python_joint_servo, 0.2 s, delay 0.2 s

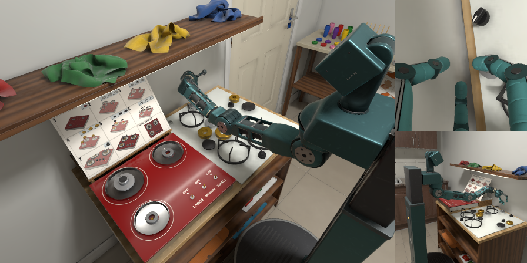R joints 2 69 41 -61 -54 -123, 807 -167 135, 44 -47 -76, -51 57 -64, 37, tips 0 -26 152, 23 13 152, -23 13 152. Torso joints 465. Base. Camera -42 585 834, 55 -50 -67, -71 -70 -6
arm.servo_j([0.031, 1.202, 0.718, -1.059, -0.942, -2.150])
arm.gripper.move(0.037)
arm.move_thumb(0.000, -0.026, 0.152)
arm.move_index(0.023, 0.013, 0.152)
arm.move_middle(-0.023, 0.013, 0.152)
torso.move(0.465)
base.move(0.000, 0.000, 0.000)

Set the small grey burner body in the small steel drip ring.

arm.servo_j([0.031, 1.198, 0.726, -1.056, -0.944, -2.154])
arm.move_thumb(0.000, -0.027, 0.152)
arm.move_index(0.023, 0.014, 0.153)
arm.move_middle(-0.024, 0.013, 0.152)
torso.move(0.432)
